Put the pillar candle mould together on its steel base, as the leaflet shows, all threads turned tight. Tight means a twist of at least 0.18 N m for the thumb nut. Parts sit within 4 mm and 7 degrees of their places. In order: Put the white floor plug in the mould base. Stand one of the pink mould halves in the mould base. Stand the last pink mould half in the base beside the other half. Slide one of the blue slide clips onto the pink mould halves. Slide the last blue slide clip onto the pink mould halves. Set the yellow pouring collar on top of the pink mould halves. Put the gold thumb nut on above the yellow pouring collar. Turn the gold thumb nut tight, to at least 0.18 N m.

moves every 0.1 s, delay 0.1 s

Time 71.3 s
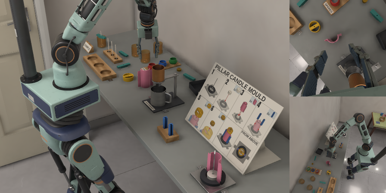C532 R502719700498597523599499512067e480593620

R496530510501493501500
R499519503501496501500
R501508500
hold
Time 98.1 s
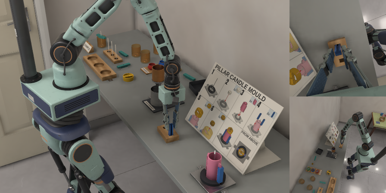C532 R527747595499600499407498463018e487599601

hold
hold
hold
hold
R500494499
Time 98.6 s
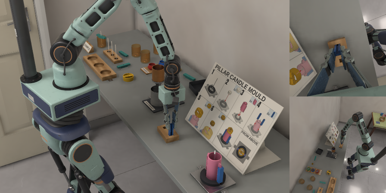C532 R527747595499600499407498463017e487599601

R500487499
R501479497
R504473493
R513471480
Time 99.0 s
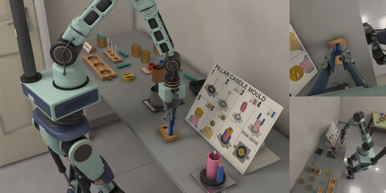C532 R527742594499600499407498463017e484595601

R521471467500498500500
R528475456501497500500
R530479451e501507473
R531482448500498499500
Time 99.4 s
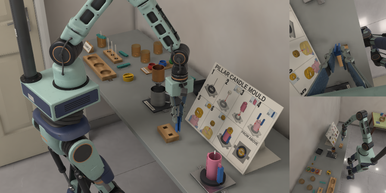C532 R536729579499600500408499460017e480594592

R531484446500497499500
R531486445500496499500
R530488447499497499500
R526491454499498499500
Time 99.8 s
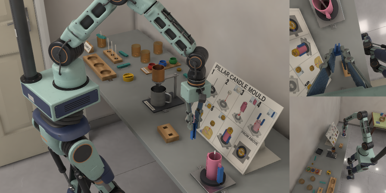C532 R548723558499600500410499457017e483599583

R520494463499498499500
R514498474
R509500484500499499500
R505501494
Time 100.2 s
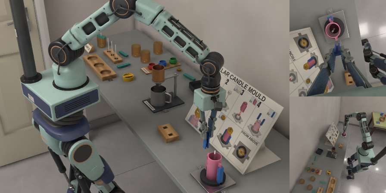C532 R557720542499600500411499454017e487607576

hold
R500500500
hold
hold
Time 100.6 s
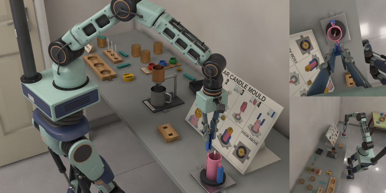C532 R558720540500600500411500454017e488608575

R500502500
R500505500
R500506500
R500506500
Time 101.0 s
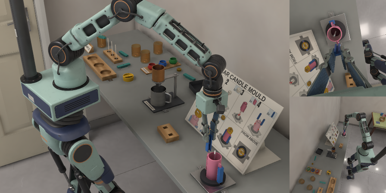C532 R558722540500600500411500454017e488609575

R500506500
R500506500
R500505500
R500505500
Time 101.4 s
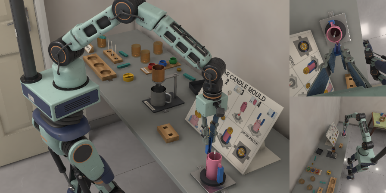C532 R558724540500600500411500454017e489610574

R500505500
R500505500
R500504500
hold
